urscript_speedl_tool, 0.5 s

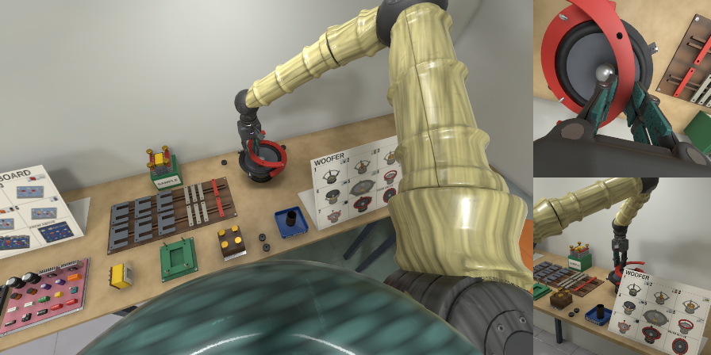R -65 682 678, 1 100 1, -94 1 -35, 26. Base. Head -19 52. Camera 847, 0 79 62, 100 0 0

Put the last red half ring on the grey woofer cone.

speedl(in_tool([0.004, 0.038, 0.003, 0.00, 0.00, 0.00]), a=5)
rq_move(217)
set_base([0.000, 0.000, 0.000])
set_head([0.00, 0.00])
